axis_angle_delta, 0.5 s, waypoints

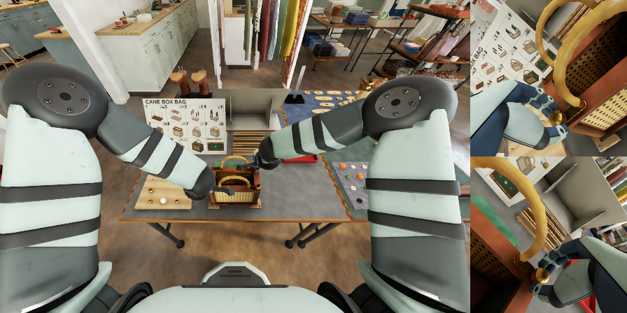R 514 -89 148, -1 -1 -100, 100 -4 -1, 21, tips 12 23 104, 20 55 105, 6 57 105, -9 36 47. L 423 95 148, 0 0 -100, -99 -13 0, 21, tips 15 -23 104, 20 -57 105, 5 -57 106, -8 -36 47. Base. Head 0 50. Camera 131 1 680, 64 0 -77, 0 -100 0

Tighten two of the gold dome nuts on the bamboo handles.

right position: 0.0 -0.2 0.0; rotation: 0.02 0.01 1.00 44.3; gripper: 1.6; thumb: 0.1 0.5 0.0; index: -0.1 -0.2 -0.1; middle: -0.1 -0.3 -0.1; ring: 0.0 -0.2 0.8
left position: 0.1 -0.4 0.0; rotation: 0.00 0.00 1.00 44.8; gripper: 1.7; thumb: -0.2 -0.3 0.0; index: 0.0 0.4 0.0; middle: 0.0 0.3 0.0; ring: 0.0 0.2 0.9
base: 0.0 0.0 0.0
head: 0.1 0.0
